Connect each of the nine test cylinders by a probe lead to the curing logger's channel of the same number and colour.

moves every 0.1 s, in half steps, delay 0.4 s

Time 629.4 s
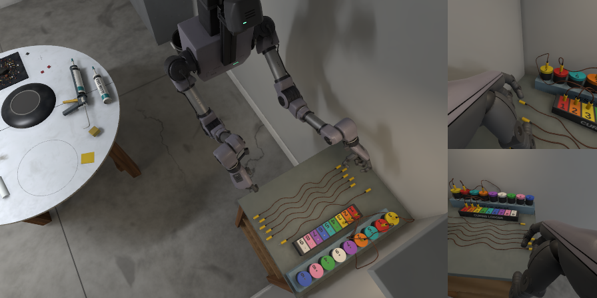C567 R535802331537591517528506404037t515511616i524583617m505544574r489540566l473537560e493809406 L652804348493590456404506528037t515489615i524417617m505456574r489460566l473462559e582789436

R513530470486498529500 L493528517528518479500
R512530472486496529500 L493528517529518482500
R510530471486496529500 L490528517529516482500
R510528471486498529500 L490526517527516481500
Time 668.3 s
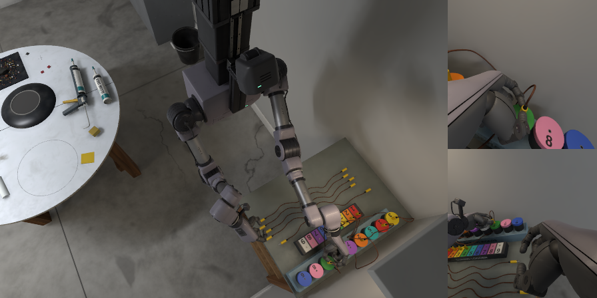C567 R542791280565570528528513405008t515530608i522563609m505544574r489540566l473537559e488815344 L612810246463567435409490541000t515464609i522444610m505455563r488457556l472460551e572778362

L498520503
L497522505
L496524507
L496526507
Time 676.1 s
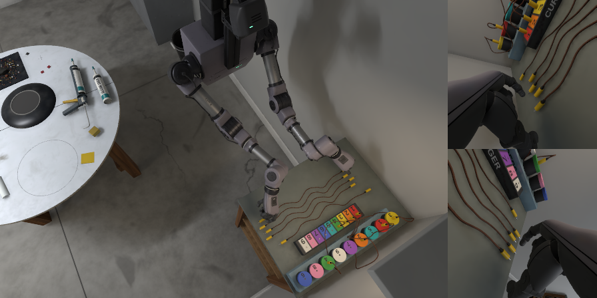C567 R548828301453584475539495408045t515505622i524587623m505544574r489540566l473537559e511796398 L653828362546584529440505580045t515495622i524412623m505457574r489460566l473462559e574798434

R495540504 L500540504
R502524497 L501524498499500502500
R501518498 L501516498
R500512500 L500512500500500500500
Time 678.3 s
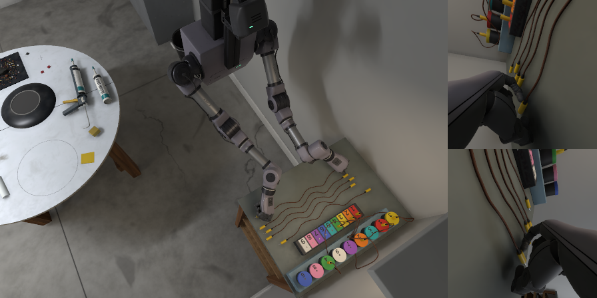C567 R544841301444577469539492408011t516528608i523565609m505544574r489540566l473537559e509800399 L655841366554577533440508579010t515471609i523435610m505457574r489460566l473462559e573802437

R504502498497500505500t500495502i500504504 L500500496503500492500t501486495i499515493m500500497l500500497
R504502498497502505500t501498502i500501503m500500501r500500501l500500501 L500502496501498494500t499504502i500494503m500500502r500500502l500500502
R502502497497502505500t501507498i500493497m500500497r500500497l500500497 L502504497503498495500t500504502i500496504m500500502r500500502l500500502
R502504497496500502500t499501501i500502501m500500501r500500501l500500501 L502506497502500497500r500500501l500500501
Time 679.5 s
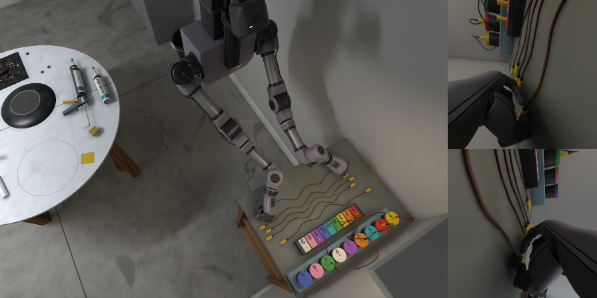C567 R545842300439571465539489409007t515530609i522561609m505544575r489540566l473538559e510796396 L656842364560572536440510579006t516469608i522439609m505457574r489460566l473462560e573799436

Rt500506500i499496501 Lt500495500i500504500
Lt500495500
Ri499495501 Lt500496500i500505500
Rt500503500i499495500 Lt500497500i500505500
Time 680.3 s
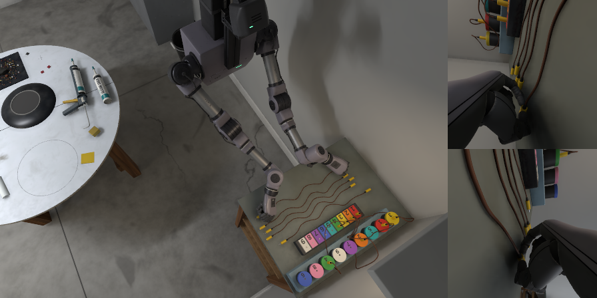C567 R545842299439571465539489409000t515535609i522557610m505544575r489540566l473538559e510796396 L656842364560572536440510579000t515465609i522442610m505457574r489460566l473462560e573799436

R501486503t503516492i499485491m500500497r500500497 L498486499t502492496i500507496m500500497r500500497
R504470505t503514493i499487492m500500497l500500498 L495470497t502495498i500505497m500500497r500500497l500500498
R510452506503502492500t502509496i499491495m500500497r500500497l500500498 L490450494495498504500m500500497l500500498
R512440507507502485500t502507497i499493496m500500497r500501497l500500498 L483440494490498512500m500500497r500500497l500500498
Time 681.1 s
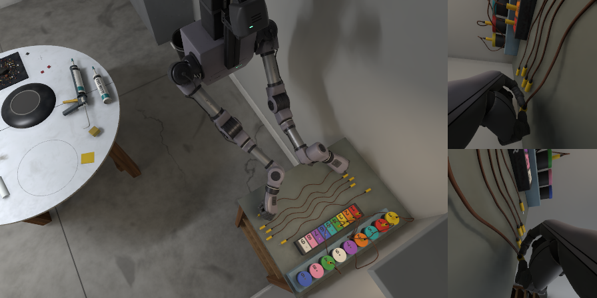C567 R547833301443575468538490408000t514536608i522557610m505544568r489540559l473538555e511797399 L653833363556575534439510578000t515464608i522443609m505456568r489460560l473462555e571800435

R496454521519502467500t503513493i499487492m500501498r500501499 L464456508478496531500t503488494i499512493m500499498r500499498l500499498
R495456523518502467500t504515492i499486491r500501499l500501499 L462458512478496531500t503489495i499511493m500499498
R493462526518502467500t504516491i499485490m500501499 L463460514478496531500t503488494i499512492r500499499l500499499
R492464528518502467500i499484490l500501499 L463464514478496531500t504486493i499513491r500498500l500499499
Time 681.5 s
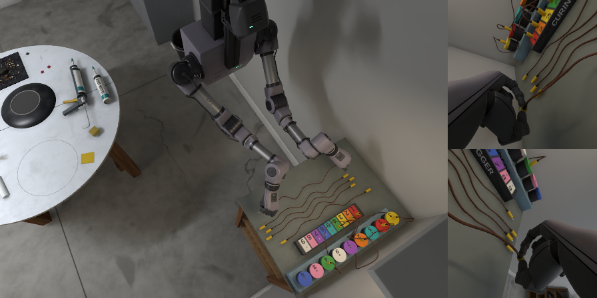C567 R549820306464591480534493406000t515536608i522557610m505544564r488542556l473539552e512797401 L645820363535591521434509575000t514464608i522443610m505456564r488459557l473461553e569800435

R489466529519502467500 L463468514480496532500t504484492i499515490
R488466530518504467500 L461466518480496532500t504486493i499514491r500499500
R488468530519502467500 L461468518478496531500t504485492i499515490
R487470532517502466500 L459470517478498531500
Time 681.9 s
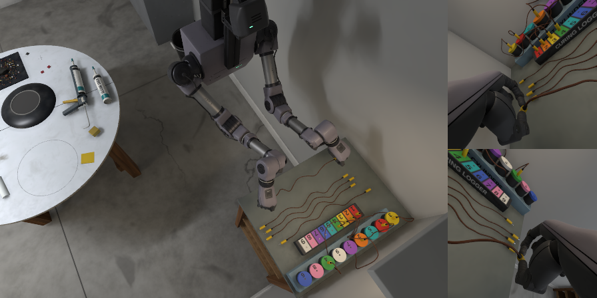C567 R548813312488599493532498405000t515536608i522557610m505545563r488543556l472540551e511799402 L636813365513599505431506572000t514464608i522443610m505455562r488457556l472460551e568802436

R484472533517502466500t504515492i499486490 L458472518480498532500
R484472533517502466500t504517491i499484489 L458472518480496532500
R486474534518502467500 L458472518478496531500
R485472535518502467500t504515492i499485490 L457472520477498533500
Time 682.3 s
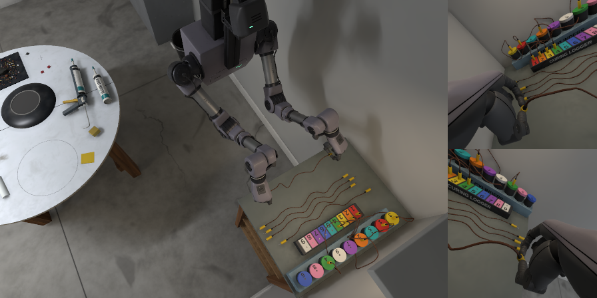C567 R546806319513599506530501405000t515536608i522556610m505545562r488543556l472540551e507802401 L626806368490599489429501570000t515464608i522443610m505455562r488457556l472460551e569804439

R484474537518502467500t504517491i499484489 L457472520477498533500
R485474535517502466500 L457474520480498532500
R485474535517502466500 L455474519479498534500
R485474535517502466500 L457474520477498533500
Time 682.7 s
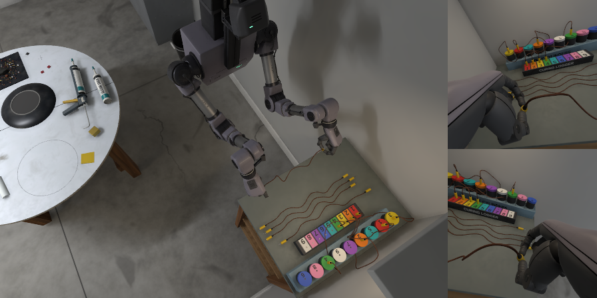C567 R544800326534593516529506405000t514536608i522556610m505545562r488543556l472540551e501807400 L617800371471593475428496569000t515464608i522443610m505455562r488457556l472460551e570808443

R489478533516500470500 L463478517480498528500
R490482527513500475500 L470482514486498522500
R493490515507500485500 L481490507491498514500t504487493i499513491
R497496505503500495500t504515492i499486490 Lt503492496i499509494
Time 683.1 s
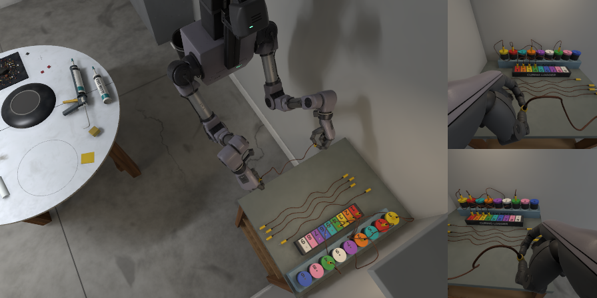C567 R542794335558577526530510405000t514536608i522557610m505545562r488543556l472540551e492812400 L606793376450576459428490569000t515464608i522443610m505455562r488457556l472460551e571813450

Rt503510495i499490494l500501500 Lt503494497i500507495
Rt503507496i499492495
Li499507496
hold
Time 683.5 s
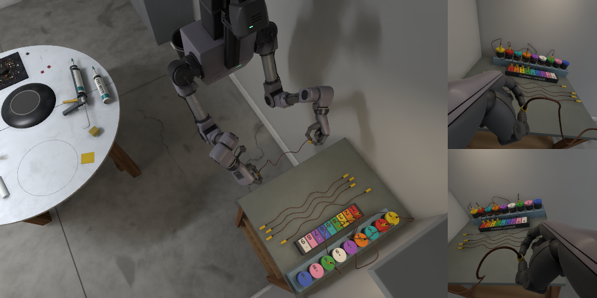C567 R541792338564570530531512406000t514536608i522557610m505545562r488543556l472540551e485815400 L602791377445570454428488568000t515464608i522443609m505455562r488457556l472460551e571815454

R501500498
R499502497 L501500498
hold
hold
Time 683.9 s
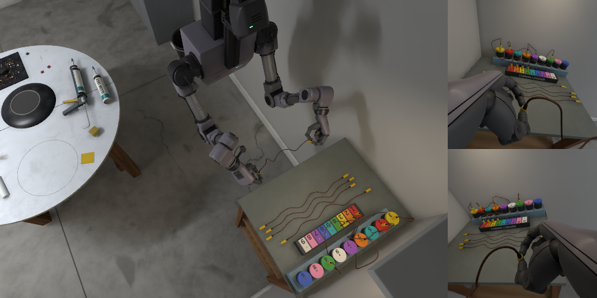C567 R541792338564570530531512406000t515535608i522556610m505545562r488543556l472541551e485815400 L603791377445570455428488568000t516465608i522443609m505455562r488457556l472460551e571815454

hold
hold
hold
hold
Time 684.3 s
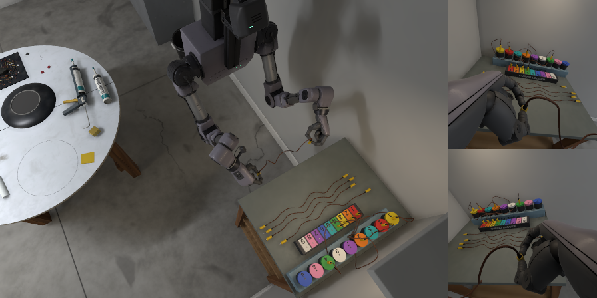C567 R541792338564570530531512406000t515535608i522556610m505545562r488543556l472541551e485815400 L603791377445570455428488568000t516465608i522443609m505455562r488457556l472460551e571815454

hold
hold
hold
hold
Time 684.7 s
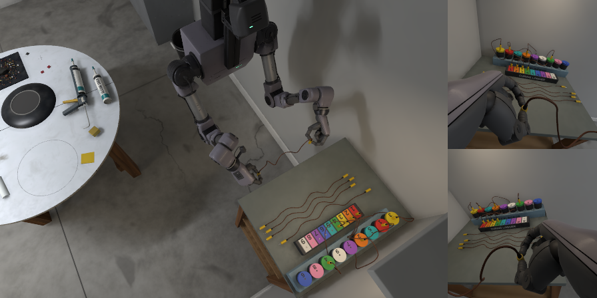C567 R541792338564570530531512406000t515535608i522556610m505545562r488543556l472541551e485815400 L603791377445570455428488568000t516465608i522443609m505455562r488457556l472460551e571815454

hold
B502500500
B511500501
B525499503
B540499505
B551499506
B557500506
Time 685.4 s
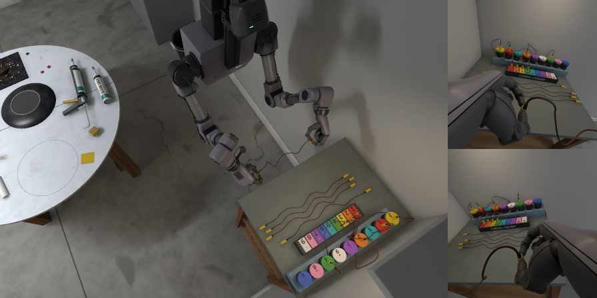C567 R542792336564571530531512406000t515535608i522556610m505545562r488543556l472541551e486815398 L604792375445570455428488568000t516465608i522443609m505455562r488457556l472460551e572815453

B560499507
B556499507
B548499506
B535500504
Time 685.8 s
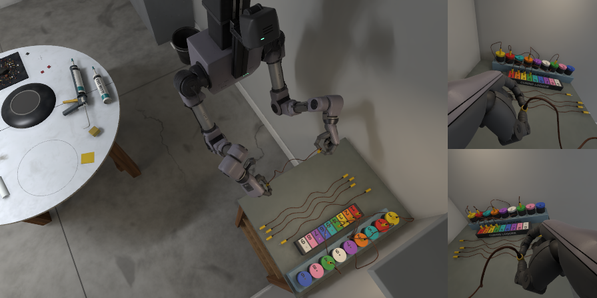C567 R554792321564570531532512406000t515535608i522556610m505545562r488543556l472541551e497815381 L615792360446570454427488567000t516465608i522443609m505455562r488457556l472460551e583815437

B520500502
hold
R497502505
hold
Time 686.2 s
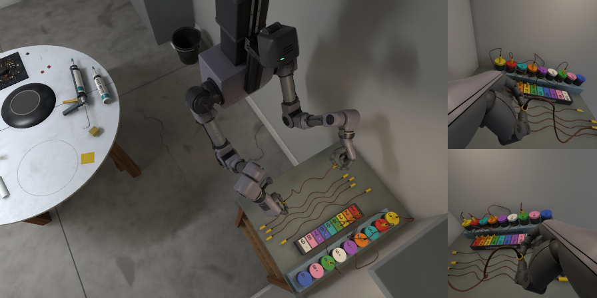C567 R568791303563570532534512407000t515535608i522556610m505545562r488543556l472541551e510815363 L629791344446570453426488566000t516465608i522443609m505455562r488457556l472460551e594815421

hold
hold
hold
hold
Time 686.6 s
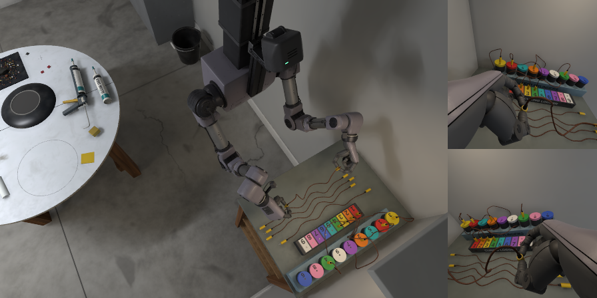C567 R569792303563571532534512407000t515535608i522556610m505545562r488543556l472541551e511815362 L629792344446570453426488566000t516465608i522443609m505455562r488457556l472460551e595815420

hold
hold
hold
R530506484
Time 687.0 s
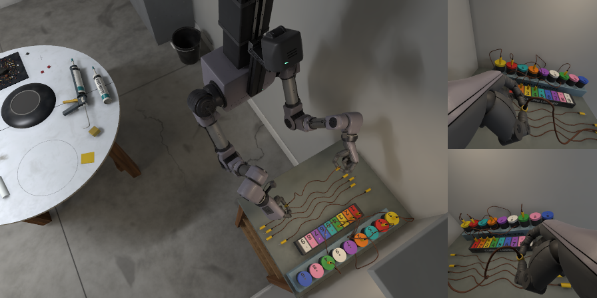C567 R569792303563570532534512407000t515535608i522556610m505545562r488543556l472541551e511815362 L629791343447570453426488566000t516465608i522443609m505455562r488457556l472460551e595815420

R561512467501502498500
R585514456501504498500t501509497i499491495
R586516455500506500500t502510496i499490494
R588520456500506500500t502512495i499488493
R588522456t503514493i499487491
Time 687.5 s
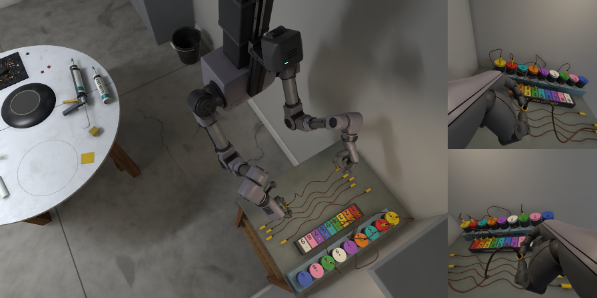C567 R573793300563570533534512407000t515535608i522556610m505545562r488543556l472541551e515813362 L629792343446570453426488566000t516465608i522443609m505455562r488457556l472460551e595815420

R590524457499506497500t503515492i499485490
R589528458t504517491i499484489
R587538460500508500500
R582546464500508500500
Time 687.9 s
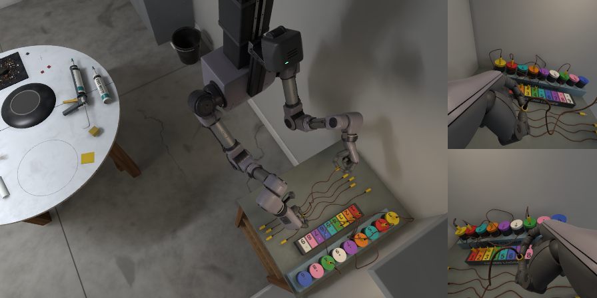C567 R591797291564570532532513406000t515536609i522556610m505545562r488543556l472541551e526805360 L629792343447570453426488566000t516465608i522443609m505455562r488457556l472460551e595815420

R572560472500508500500 Lt501493497
R562570479500508500500
R540570491
R523562499
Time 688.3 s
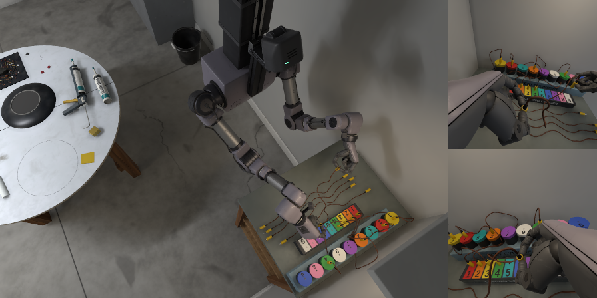C567 R612805281566569529528514405000t514536609i522556610m505545562r488543556l472541551e534796357 L629791343447570453426488566000t516465608i522443609m505455562r488457556l472460551e595815420

R506538502
R502514501t503513493i499488492
Rt502508496i499492495
hold
